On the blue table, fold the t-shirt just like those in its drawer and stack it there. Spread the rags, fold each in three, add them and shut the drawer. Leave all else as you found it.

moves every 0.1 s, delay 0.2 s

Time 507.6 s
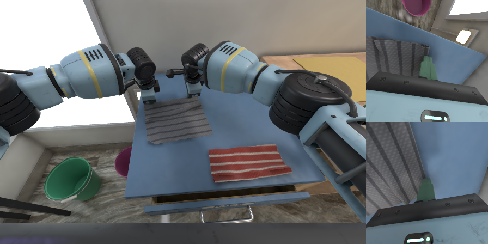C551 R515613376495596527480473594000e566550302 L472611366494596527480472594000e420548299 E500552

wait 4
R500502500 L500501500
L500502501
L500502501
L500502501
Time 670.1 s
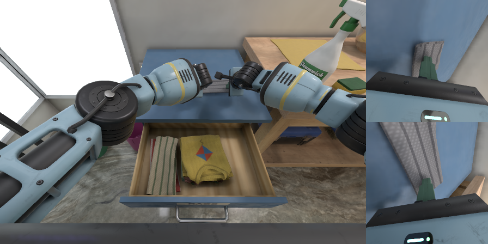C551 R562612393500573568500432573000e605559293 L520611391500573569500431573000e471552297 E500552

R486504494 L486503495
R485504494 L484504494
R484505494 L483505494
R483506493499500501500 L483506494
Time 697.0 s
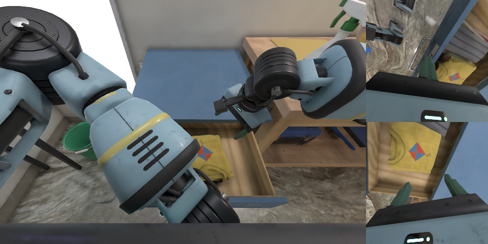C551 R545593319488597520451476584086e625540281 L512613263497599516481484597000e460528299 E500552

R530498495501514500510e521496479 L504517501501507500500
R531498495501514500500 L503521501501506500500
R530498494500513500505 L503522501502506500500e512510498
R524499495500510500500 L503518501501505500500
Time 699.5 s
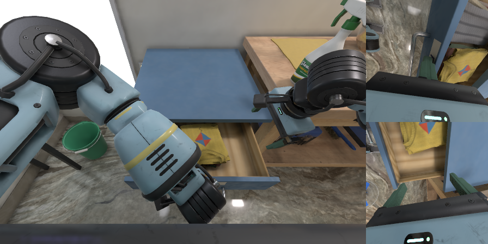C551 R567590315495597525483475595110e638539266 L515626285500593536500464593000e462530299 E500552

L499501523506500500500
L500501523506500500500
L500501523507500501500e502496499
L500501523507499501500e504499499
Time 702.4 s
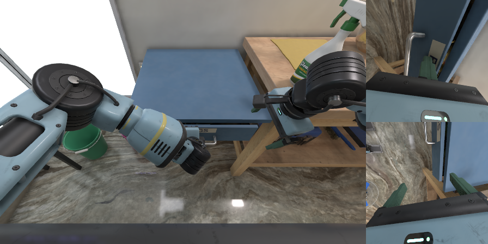C551 R567591315495597525483475595110e639539266 L515628339500561579500421561000e454548301 E500552

L500500503
hold
hold
hold
L500500501
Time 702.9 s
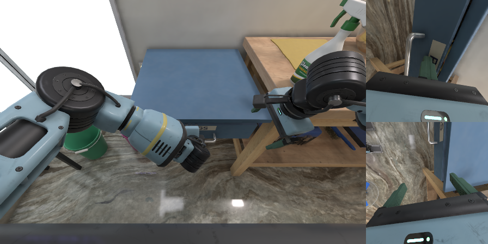C551 R567591315495597525483475595110e638539266 L515628340500559581500419559000e455548301 E500552

L500500503
L500500504
L500500505
L500500505
L500500505
L500500505
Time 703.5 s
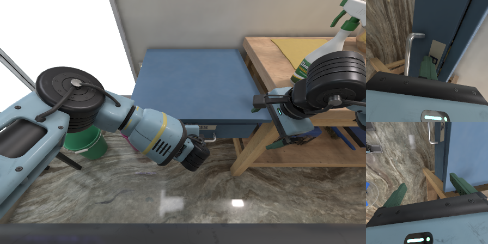C551 R567591315495597525483475595110e638539266 L515628341500559580500420559000e455548301 E500552

L500500506
L500500506
L500500505
L500500504
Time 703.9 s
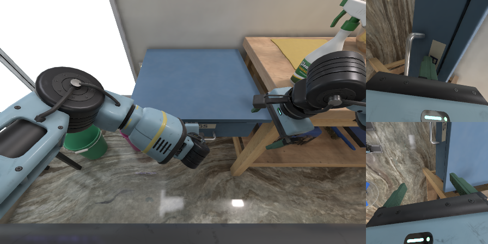C551 R567591315495597525483475595110e638539266 L515628344500559580500420559000e454548301 E500552

L500501504
L500501504
L500500503
L500500503
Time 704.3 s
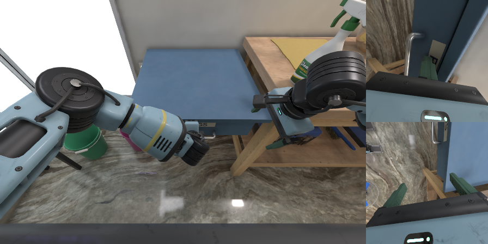C551 R567591315495597525483475595110e638539266 L515628345500559581500419559000e454549301 E500552

L500500504e494507500
L500500504e492510500
L499500506e495507500
L500500500500500500500e500499500
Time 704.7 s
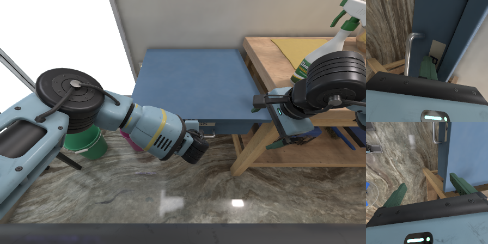C551 R567591315495597525483475595110e638539267 L515628346500559580500420559000e453551301 E500552

hold
hold
L500501501
hold
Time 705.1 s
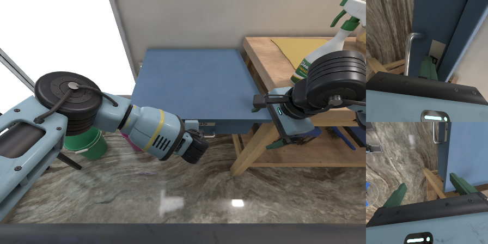C551 R567591315495597525483475595110e638539266 L515628346500559580500420559000e452551301 E500552

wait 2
L501499495
L501496489499500500500
L501492482498500500500
L500488479497499500500
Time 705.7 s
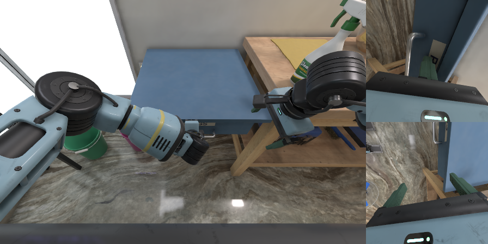C551 R567591315495597525483475595110e638539266 L515628345500560580500420560000e453551301 E500552

L499486478497499500500
L496485479497500500510
L492483480495500499500e490483501
L488481481493500500524
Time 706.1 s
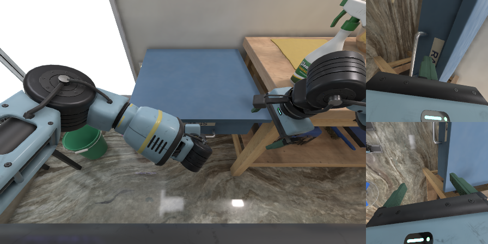C551 R567591315495597525483475595110e638539266 L515623336500563578500422563000e451548302 E500552

L480479480491500500500
L472477478490500500516
L465473477490500500500
L461473477489500500517e454471492
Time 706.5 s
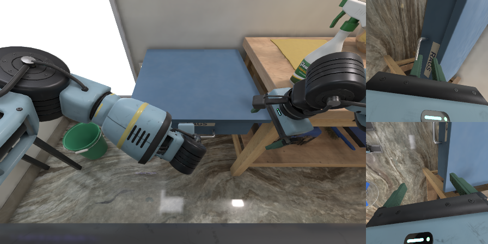C551 R567592315495597525483475595110e638539266 L506613326500572569500431572038e439538302 E500552

L459475480489500500500
L458477482489500500518
L458479485490499500500
L458483486490499500518e452483476
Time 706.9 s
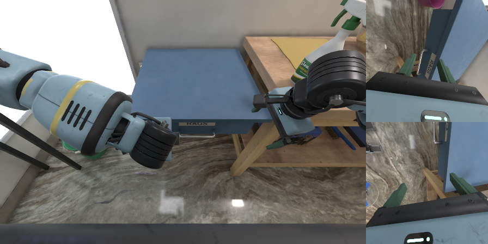C551 R567591315495597525483475595110e638539266 L489601317501582557500443582069e419526297 E500552

L457485487490500501500e452484472
L457486487490500500517
L456487486490500500500
L457489487491500500509
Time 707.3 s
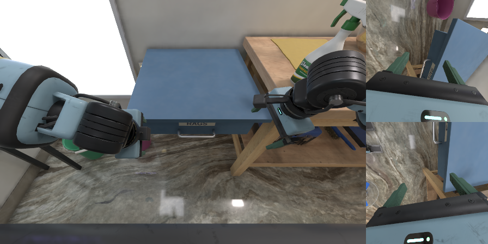C551 R567591315495597525483475595110e638539266 L473596312500588547500453588094e403521289 E500552

L465492490493500500500
L475495493495500500500
L487498497497500501500
hold
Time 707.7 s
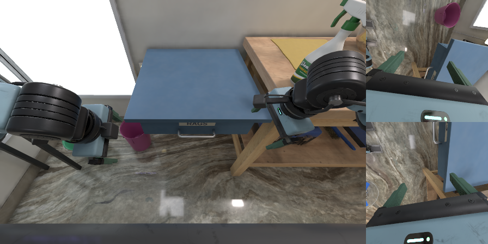C551 R567591315495597525483475595110e639539266 L456591306501594535500465594110e382521271 E500552

L500500500
hold
hold
hold
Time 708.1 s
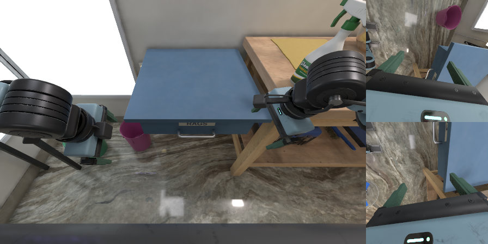C551 R567591315495597525483475595110e638539266 L455591306500594534500466594110e382521270 E500552

hold
hold
hold
hold
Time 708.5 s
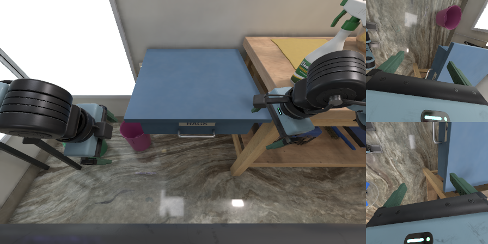C551 R567591315495597525483475595110e638539266 L455591306500594534500466594110e382521270 E500552

hold
hold
hold
hold
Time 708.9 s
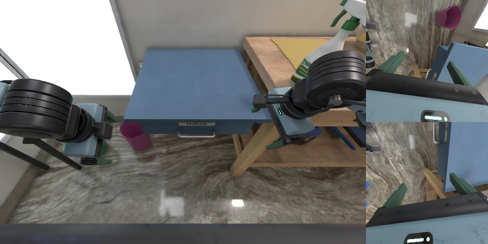C551 R567591315495597525483475595110e638539266 L455591306500594534500466594110e382521270 E500552

done
